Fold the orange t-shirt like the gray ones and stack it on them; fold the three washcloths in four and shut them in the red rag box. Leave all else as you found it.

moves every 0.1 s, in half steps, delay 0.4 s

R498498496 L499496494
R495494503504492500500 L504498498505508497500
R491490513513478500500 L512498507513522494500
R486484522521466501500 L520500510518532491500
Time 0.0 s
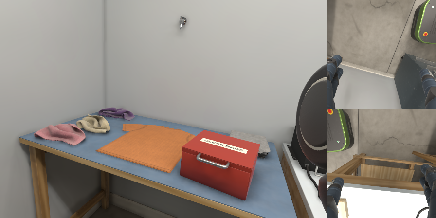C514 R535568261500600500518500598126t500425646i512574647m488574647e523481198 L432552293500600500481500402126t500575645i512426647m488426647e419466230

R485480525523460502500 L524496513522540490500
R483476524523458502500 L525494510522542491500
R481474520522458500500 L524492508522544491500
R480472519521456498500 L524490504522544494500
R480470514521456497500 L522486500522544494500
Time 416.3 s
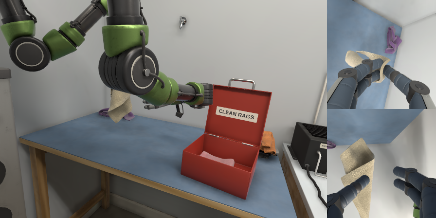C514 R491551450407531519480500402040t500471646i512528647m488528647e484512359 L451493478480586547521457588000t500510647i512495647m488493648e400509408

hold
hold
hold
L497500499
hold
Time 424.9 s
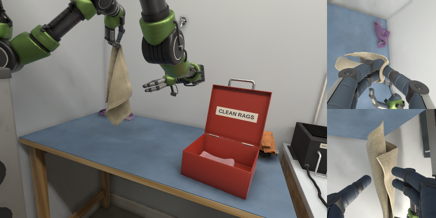C514 R485539479408534480521500402034t500474645i512525646m488525646e502497398 L452493468491576565547446570000t500508646i512496647m488494648e383513398

hold
hold
hold
hold
hold
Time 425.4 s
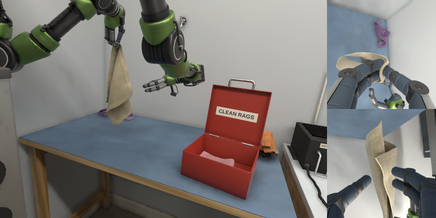C514 R485539479408534480521500402034t500474645i512525646m488525646e502497398 L452493468491576565547446570000t500508646i512496647m488494648e383513398

hold
hold
hold
hold
hold
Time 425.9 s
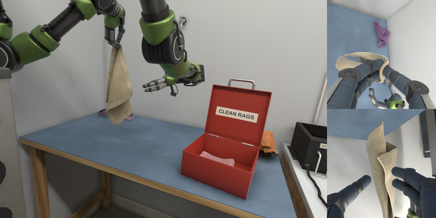C514 R485539479408534480521500402034t500474645i512525646m488525646e502497398 L452493468491576565547446570000t500508646i512496647m488494648e383513398

hold
hold
hold
hold
hold
R497500499500498500500 L496498497496504495500
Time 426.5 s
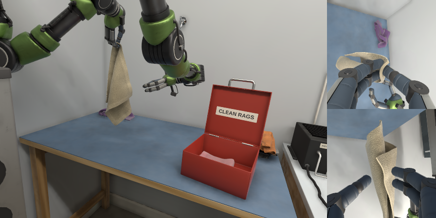C514 R485539479408534480521500402034t500474645i512525646m488525646e502497398 L452493468491576565547446570000t500508646i512496647m488494648e383513398

R496502500t500506498i500496499m500496499 L495498498493506490500
R492506502500496500500t500503500i500498500m500497500 L493498499489510486500
R489508501500496500500t500505499i500496500m500496500 L491498500487510482500
R489508501500494500500t500511497i500491498m500491498 L492496502485512478500
R489508501499494498500t500501500i500499500m500499500 L492498502484514477500
R489508501499494498500t500497502i500501501m500502501 L492498502481514476500
R487510502500494500500 L492498502481516476500
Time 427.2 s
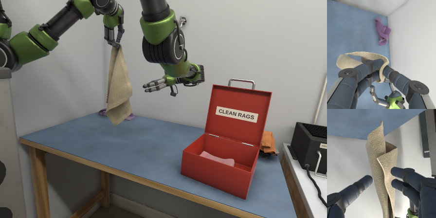C514 R485540479408534479522500403029t500477645i512523646m488523646e502496400 L451493468497579562547447570000t500508646i512496647m488494648e381513398

R487510502500494500500 L491496500481514476500
R489510501500494500500 L491498500484514477500
R491508500502494499500t500499500 L494498501486512480500
R493506499 L494498501489510483500
L496498500492506488500
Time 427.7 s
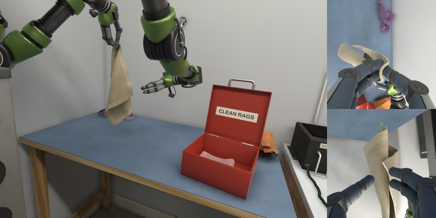C514 R483542479409534475526500404026t500478646i512521646m488522647e502493403 L450493468516585551545448572000t500507646i512496647m488494648e376513396

R497500499
hold
hold
hold
hold
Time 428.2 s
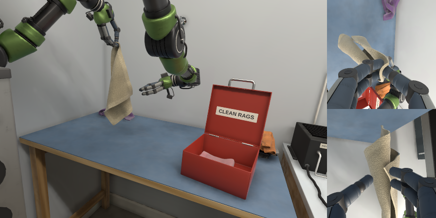C514 R481544480410534472529500404028t500477646i512522647m488522647e503492406 L450493469529586542544449574000t500507646i512496647m488494648e374513395

hold
R498498496
hold
hold
hold
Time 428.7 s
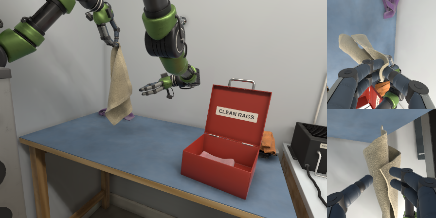C514 R481544480410534472529500404028t500477646i512522647m488522647e503492406 L450493469530586542544449574000t500507646i512496647m488494648e374513395

hold
hold
hold
hold
hold
hold
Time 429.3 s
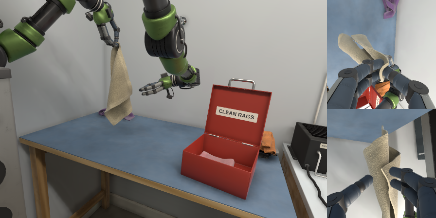C514 R481544480410534472529500404028t500477646i512522647m488522647e503492405 L450493469530586542544449574000t500507646i512496647m488494648e374513395

hold
hold
R498496496
R495494489
R489490483
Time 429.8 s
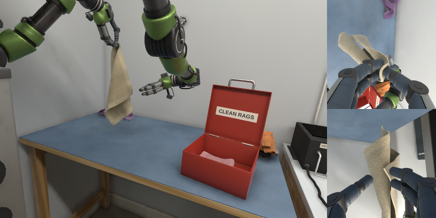C514 R481544480410534472529500404028t500477646i512522647m488522647e503492405 L450493469530586542544449574000t500507646i512496647m488494648e374513395

R483488475
R479486470
R476488469
R472490469
R469496473
R466500476
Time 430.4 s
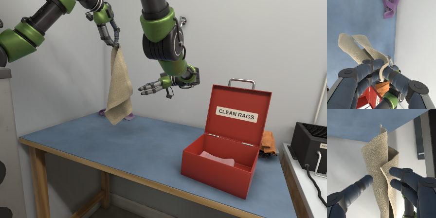C514 R480542477410534473529500404028t500477646i512522647m488522647e500496400 L450493469530586542544449574000t500507646i512496647m488494648e374513395

R464506480
R461510483
R462512485
R465512488
R468510489
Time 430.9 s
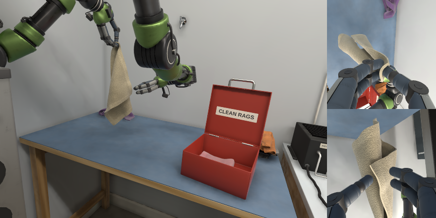C514 R474542472410534473529500404028t500477646i512522647m488522647e495501393 L450493469530586542544449574000t500507646i512496647m488494648e374513395

R473508491
R481504494
hold
hold
R498500496
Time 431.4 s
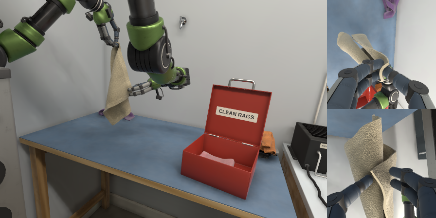C514 R467544470410534472530500404028t500477646i512522647m488522647e492504390 L450493469530586542544449574000t500507646i512496647m488494648e374513395

hold
hold
hold
hold
hold
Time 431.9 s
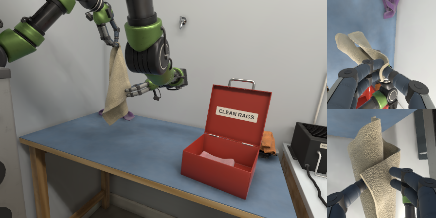C514 R466545469410534473529500404028t500477646i512522647m488522647e491504389 L450493469530586542544449574000t500507646i512496647m488494648e374513395

hold
hold
hold
hold
hold
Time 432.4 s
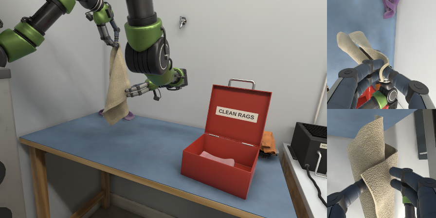C514 R466545469410534473529500404028t500477646i512522647m488522647e492504389 L450493469530586542544449574000t500507646i512496647m488494648e374513395

hold
hold
hold
hold
Rt500503500i500498500m500497500
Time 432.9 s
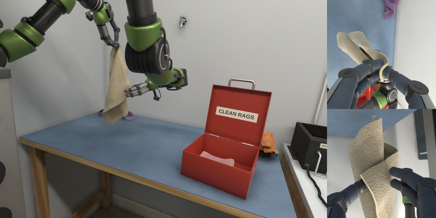C514 R466545469410534473529500404028t500477646i512522647m488522647e492504389 L450493469530586542544449574000t500507646i512496647m488494648e374513395

Rt500506500i500495500m500495500
Rm500495500
Rt500506500i500495500m500495500
Rt500506500i500495500m500495500
Rt500506500i500495500m500495500
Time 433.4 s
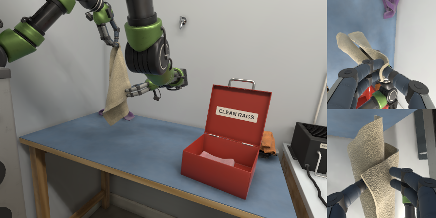C514 R466545469410534473529500404024t500479646i512520647m488520647e492504389 L450493469530586542544449574000t500507646i512496647m488494648e374513395

Rt500506500i500495500m500495500
Rt500506500i500495500m500494500
Rt500506500i500495500m500494500
Rt500506500i500495500m500494500
Rt500506500i500494500m500494500
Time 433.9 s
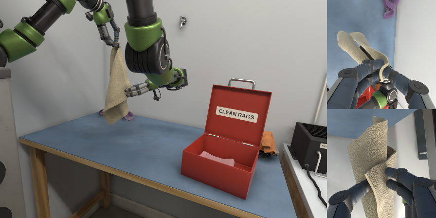C514 R466545469410534472529500404008t500488646i512513647m488513647e492504389 L450493469530586542544449574000t500507646i512496647m488494648e374513395

Rt500507499i500494499m500493499
Rt500503499i500492499m500492499
Ri500491498m500494498
Rt500507497i500495498m500494497
Rt500518492i500488494m500487494
Rt500527485i500482490m500480490
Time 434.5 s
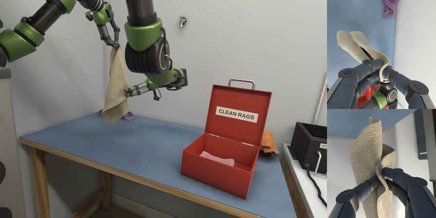C514 R466545469410534472529500404000t500491648i512507649m488507649e492504389 L450493469530586542544449574000t500507646i512496647m488494648e374513395

Rt500530481i500477487m500476487
Rt500529482i500478488
hold
hold
hold
hold
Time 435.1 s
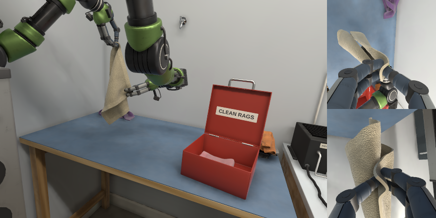C514 R466545469410534472529500404000t500494646i512507647m488506648e492504389 L450493469530586542544449574000t500507646i512496647m488494648e374513395

hold
hold
hold
hold
hold
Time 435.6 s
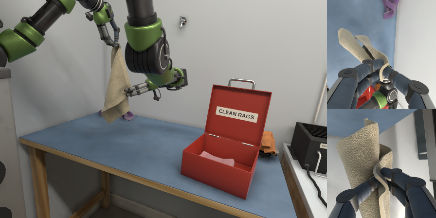C514 R466545469410534473529500404000t500494646i512507647m488506648e492504389 L450493469530586542544449574000t500507646i512496647m488494648e374513395

hold
hold
hold
hold
hold
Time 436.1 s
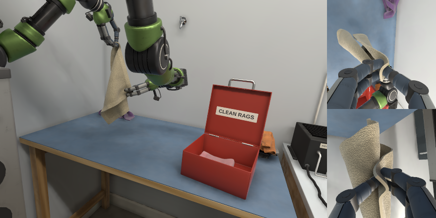C514 R466545469410534473529500404000t500494646i512507647m488506648e492504389 L450493469530586542544449574000t500507646i512496647m488494648e374513395

hold
hold
hold
hold
hold
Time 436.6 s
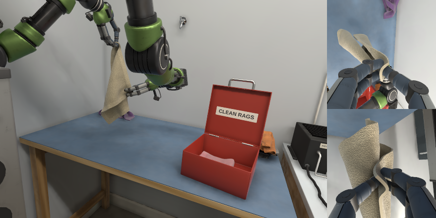C514 R466545469410534473529500404000t500494646i512507647m488506648e492504389 L450493469530586542544449574000t500507646i512496647m488494648e374513395

hold
hold
hold
hold
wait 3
R506494499499498494500 L501498506498500501500
